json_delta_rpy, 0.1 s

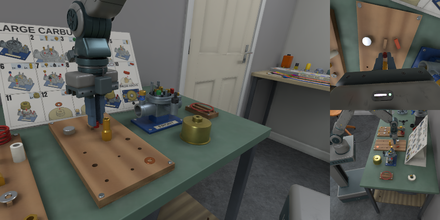R 600 -59 35, 0 0 -100, -5 -100 0, 12. Camera 236 237 243, 46 -81 -36, -85 -52 7

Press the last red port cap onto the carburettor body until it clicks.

{"arm": {"position": {"x": -3.7, "y": -8.3, "z": 16.7}, "grip": 0.00}}
